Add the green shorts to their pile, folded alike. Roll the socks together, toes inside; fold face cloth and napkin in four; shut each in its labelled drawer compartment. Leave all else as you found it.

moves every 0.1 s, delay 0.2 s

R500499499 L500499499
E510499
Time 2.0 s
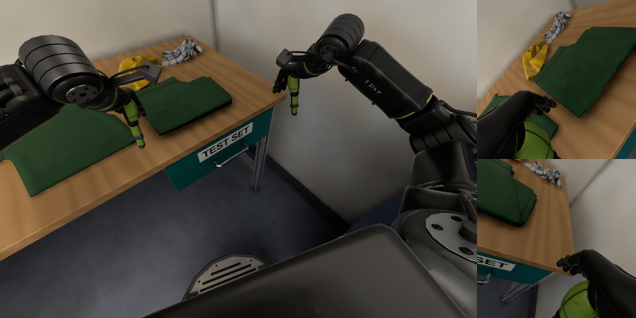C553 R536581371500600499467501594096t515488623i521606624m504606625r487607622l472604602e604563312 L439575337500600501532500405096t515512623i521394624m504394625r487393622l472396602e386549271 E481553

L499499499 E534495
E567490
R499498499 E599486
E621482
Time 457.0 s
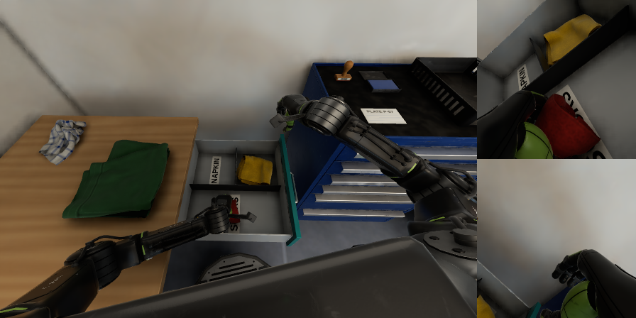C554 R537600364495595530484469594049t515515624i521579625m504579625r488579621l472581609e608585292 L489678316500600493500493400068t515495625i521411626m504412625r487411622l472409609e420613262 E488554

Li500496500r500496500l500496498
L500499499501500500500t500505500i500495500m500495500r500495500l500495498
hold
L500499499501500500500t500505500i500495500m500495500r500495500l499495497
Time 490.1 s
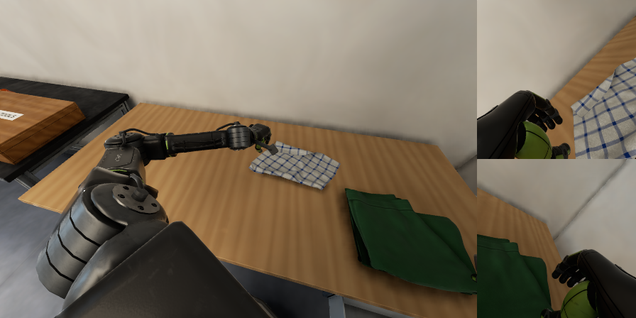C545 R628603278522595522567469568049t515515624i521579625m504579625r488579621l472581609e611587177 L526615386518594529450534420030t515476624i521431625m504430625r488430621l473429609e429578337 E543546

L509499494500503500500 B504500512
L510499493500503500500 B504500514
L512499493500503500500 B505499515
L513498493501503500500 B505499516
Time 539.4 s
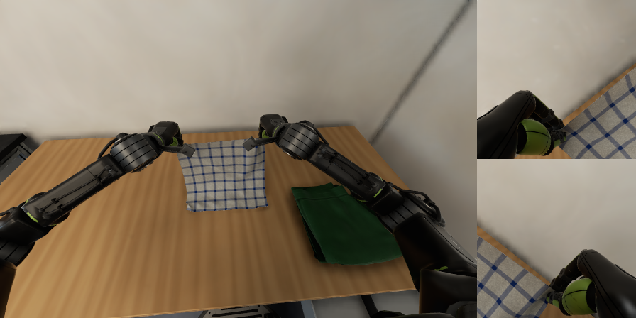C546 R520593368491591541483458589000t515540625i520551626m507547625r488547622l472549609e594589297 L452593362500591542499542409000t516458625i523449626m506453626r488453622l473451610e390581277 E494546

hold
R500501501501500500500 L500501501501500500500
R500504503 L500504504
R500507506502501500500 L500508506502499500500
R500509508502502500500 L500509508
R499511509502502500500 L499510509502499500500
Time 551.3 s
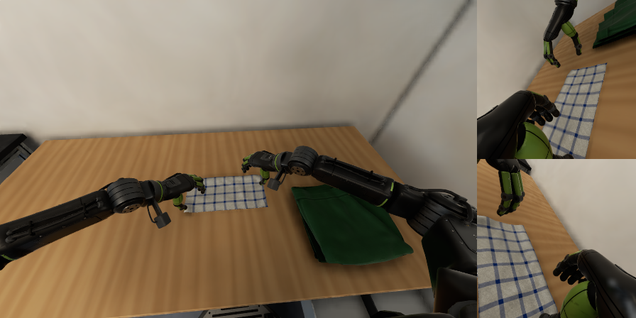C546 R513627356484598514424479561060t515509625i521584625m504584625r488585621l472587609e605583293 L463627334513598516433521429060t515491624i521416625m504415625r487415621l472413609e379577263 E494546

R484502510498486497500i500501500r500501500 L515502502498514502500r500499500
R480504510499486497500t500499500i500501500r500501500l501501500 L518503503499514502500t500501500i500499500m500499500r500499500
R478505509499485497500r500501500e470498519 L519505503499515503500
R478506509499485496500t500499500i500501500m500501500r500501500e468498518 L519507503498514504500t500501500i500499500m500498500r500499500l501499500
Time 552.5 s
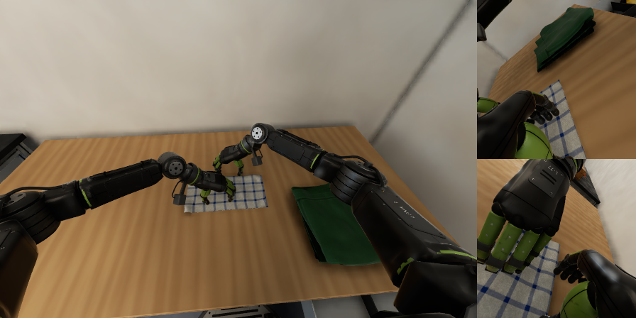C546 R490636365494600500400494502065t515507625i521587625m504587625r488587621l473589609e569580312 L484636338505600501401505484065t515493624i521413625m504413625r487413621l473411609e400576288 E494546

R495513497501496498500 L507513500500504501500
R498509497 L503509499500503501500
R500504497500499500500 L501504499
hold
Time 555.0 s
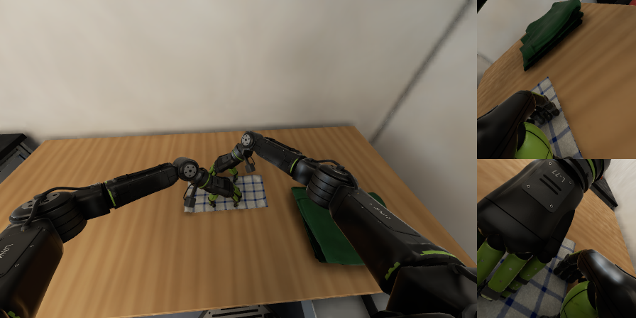C546 R486647365498600500400498492065t515506625i521587625m504587625r488587621l473589609e555583313 L488646340502600501400502492066t515494624i521413626m504413625r487413621l473411609e408581292 E494546

Rt501519499i500491500m500494500r500496500 Lt501476497i500510499m500505499
Rt501516498i500491499m500494499r500495500l499497499 Lt501479497i500511499m500507499r500504500l500503500
R500501498t500508499i500493499m500493499r500492500l500493500 Lt500489499i500509499m500507500r500507500l500506500
Rt500502500m500494500r500491500l500492500 Lt500499500i500506499m500507500r500510500l500509500
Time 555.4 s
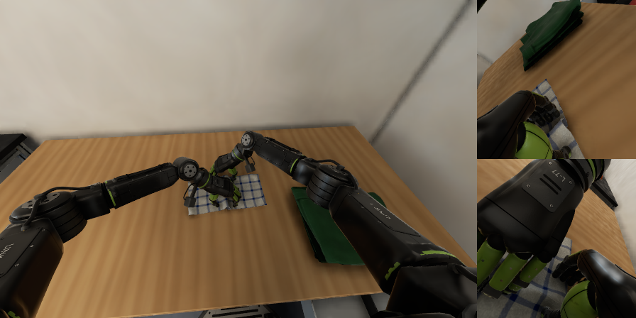C546 R486647365498600500400498492045t516520624i521578625m504582625r488581621l473583609e555583313 L488646340502600501400502492042t516475623i521419625m504418625r487417621l473416609e408581292 E494546

Rt499499500i500498500m500495500l500494500 L499501499t500503501i500504500r500508500
Rt500497501i500501501m500499501r500499500l500499500 Lt500506501i500500501m500501500r500502500l500502500
Rt499492501i500506501m500504500r500507500l500506500 Lt499512502i500496501m500496501r500495500l500495500
Rt500488501i500508500m500507500r500510500l500510500 Lt499516502i500493501m500493501r500491500l500493500
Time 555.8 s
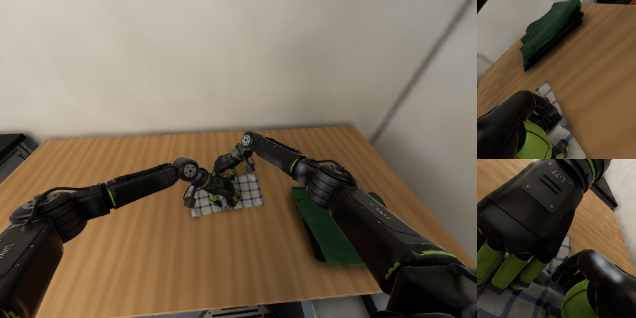C546 R486647365498600500400498492035t516524623i521573624m504575625r488572621l473574609e555583313 L488646340502600501400502492030t516470622i521425624m504425624r487426622l473424609e408581292 E494546

Rt500488501i500507500 Lt499514501i500493500l500494500
Rt500489500r500504500 Lt500512500i500494500l500496500
Rt500492500r500502500 Lt500510500i500496500
Rt500493500
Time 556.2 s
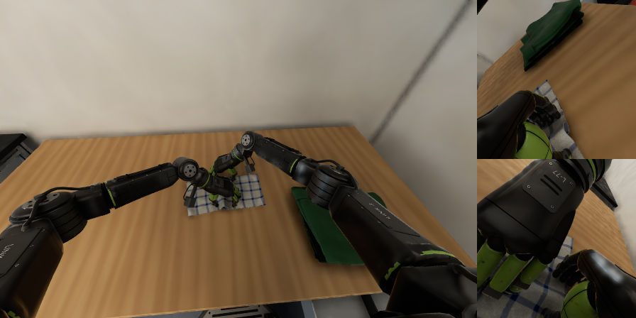C546 R486647365498600500400498492051t515515624i521581625m504581625r488581621l472583609e555583313 L488646340502600501400502492050t515484624i521419625m504419625r487418622l473418609e408581292 E494546

Rt500500501r500496500l500496500 Lt501500500i500499500r500504500l500504500
Rt500509500i500497500m500499500r500494500l500495500 Lt501489500i500504500m500502500r500506500l500506500
Rt501517499i500493500m500497500 Lt502479498i500509499m500505499
Rt502525496i499489499m500494499l500498500 Lt502471495i500514499m500507499
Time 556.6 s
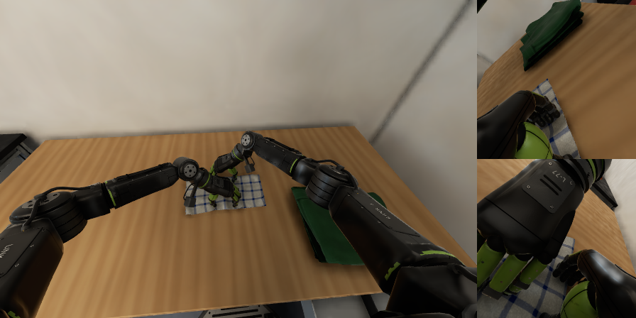C546 R486647365498600500400498492056t515511624i521581625m504582625r488580622l472582609e555583313 L488646340502600501400502492057t515490624i521417626m504419625r487420622l473418609e408581292 E494546

Rt502524495i499488498m500493499r500498500l500497500 Lt502476494i500513498m500508498r500503500l500503500
Rt501512498i500492499m500493500r500495500l500494500 L500501499t500490498i500508499m500506500r500506500l500506500
Rt499501500r500493500l500493500 Lt499502502m500505500r500508500l500508500
Rt499495502m500497500r500493500l500493500 Lt499507503i500500501m500503501r500507500
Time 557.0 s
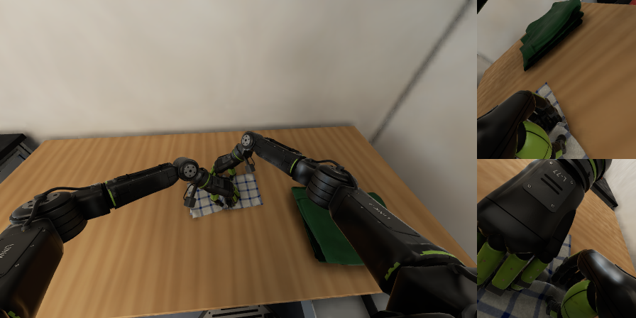C546 R486647365498600500400498492021t517536621i520569624m504575624r488575622l472577609e555583312 L488646340502600501400502492018t517462620i521431624m504427624r487425622l472423609e408581292 E494546

Rt499494502m500497500r500494500l500495500 Lt499507503r500505500l500505500
Rt499495502i500501501 Lr500503500
Rt500494502i500503501m500500501r500501500l500501500 Lt500506501i500498500m500499500r500499500l500499500
Rt499489502i500506501m500504501r500507500l500506500 Lt500511502i500494501m500496501r500493500l500493500
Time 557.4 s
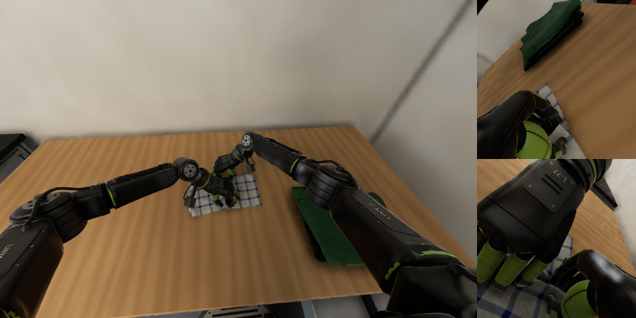C546 R486647365498600500400498492021t516533622i521567624m504571624r488567622l472569609e555583312 L488646340502600501400502492021t515467623i521432625m504430625r487433622l472431609e408581292 E494546

Rt500486502i500508501m500506501r500510500l500509500 Lt500514502i500492501m500494501r500490500l500490500
Rt500487501 Lt500513501i500493501m500494500
Rt500488501i500503500l500504500 Lt500511500i500494500
Rt500490500 Lt500509500i500496500m500498500
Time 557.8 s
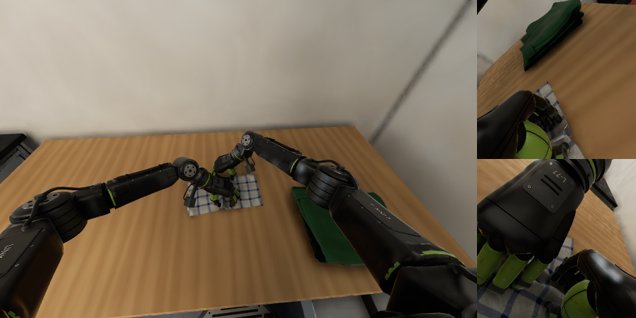C546 R486647365498600500400498492035t515524624i521574626m504575625r488574622l472576609e555583313 L488646340502600501400502492034t515476624i521427625m504426625r487426622l472424609e408581292 E494546

Lt500507500i501496500
Rt500496500i500498500m500498500r500498500l500499500 Lt500502500i500498500r500503500l500503500
Rt500505500r500494500l500494500 Lt501490500i500504500m500502500r500505500l500505500
Rt501514499i500494499m500497499r500494500 Lt502479497i500510499m500505499
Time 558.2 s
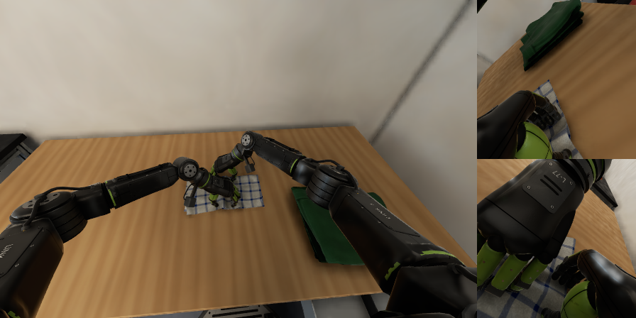C546 R486647365498600500400498492045t515516624i521576625m504576626r488577622l472578609e555583313 L488646340502600501400502492046t515484624i521423625m504423625r487424622l472422609e408581292 E494546

Rt501522496i500491498m500495498 Lt503469492i500515497m500508498
Rt502525494i500488497m500493498r500497500l501498500 Lt502473492i500515497m500509498r500503500l500503500
Rt501516495i500491498r500496500l500497500 Lt501488496i500509498r500505500l500505500
Rt500503500i500497500m500496500r500495500l500495500 Lt499503502i500502500m500503500r500506500l500506500
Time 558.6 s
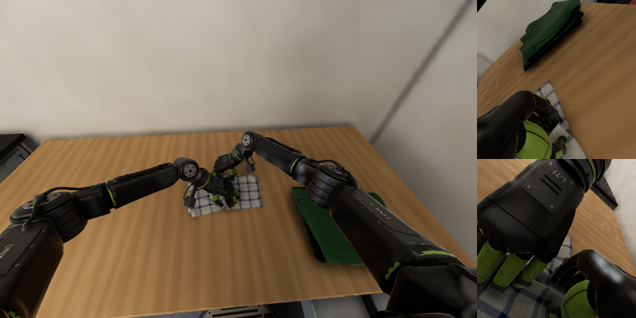C546 R486647365498600500400498492029t516527623i521569625m504573625r488571622l472573609e555583313 L488646340502600501400502492020t516465621i521432624m504428624r487429622l472427609e408581292 E494546

Rt499496502m500499501r500497500l500497500 Lt499506503i500500501m500501501r500504500l500504500
Rt499490504i500504502m500501501r500501500l501500500 Lt499512504i500497501m500498501r500499500l500499500
Rt499486504i500507502m500503501r500504500l500504500 Lt499517505i500493502m500497502r500496500l500496500
Rt499486503i500507502m500503501r500505500l500504500 Lt499516504i500492502m500496501r500495500l500495500
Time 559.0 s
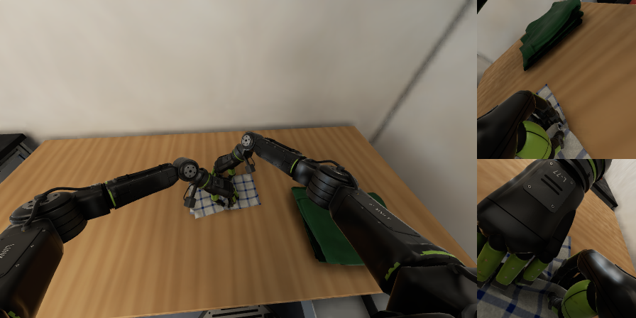C546 R486647365498600500400498492011t516539621i521562623m504567624r488566622l472568610e555583312 L488646340502600501400502492008t516458620i521438623m504434624r487434622l472433609e408581292 E494546

Rt499489502i500507501r500503500 Li500492502m500496501
Rt500491501 Lt500508501i500494501m500497501
Rt500492501 Lt500507501i500495501
Rt500493501i500499500 Lm500501500
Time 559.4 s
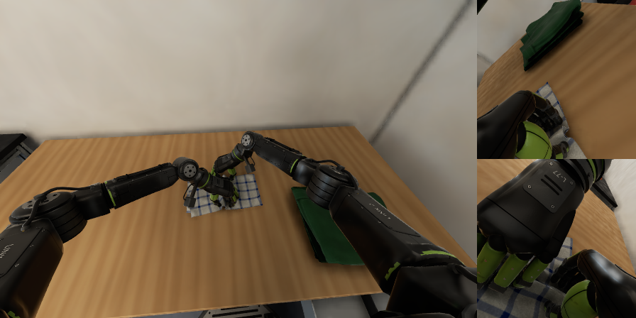C546 R486647365498600500400498492028t515527624i521569625m504570625r488571622l472572610e555583313 L488646340502600501400502492027t515473624i521432625m504430625r487430622l472428609e408581292 E494546

Rt500503500i500498500m500499500r500495500l500495500 Lt500497500i500501500r500506500l500505500
Rt501513498i500493499m500497500 Lt501490498i500505499m500502499
Rt502522494i500490497m500495498 Lt501483496i500508498m500503499
Rt502522493i500490497m500494498r500497500l500498500 Lt502484496i500508498m500504499
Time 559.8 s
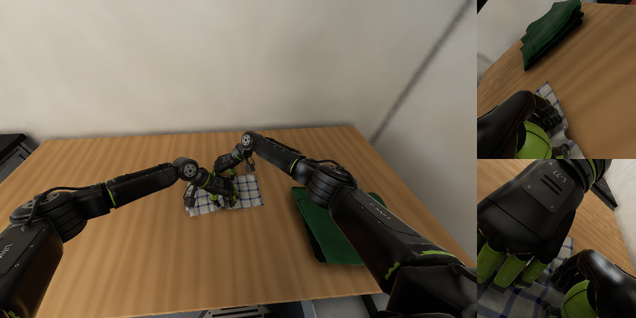C546 R486647365498600500400498492031t515524624i521570625m504570625r488568622l472570610e555583313 L488646340502600501400502492031t515476624i521429625m504430625r487432622l472430609e408581292 E494546

Rt501515495i500492498m500495499r500497500l500497500 Lt502483494i500510497m500505498l501501500
Rt500504499i500497500r500497500 Lt501487496i500508498m500505499r500501500l501502500
Rt500505499i499495499m500497500r500497500l500497500 Lt501488495i499508498m500505499r500502500l500503500
Rt500504499r500497500l500497500 Lt501491497r500503500l500503500
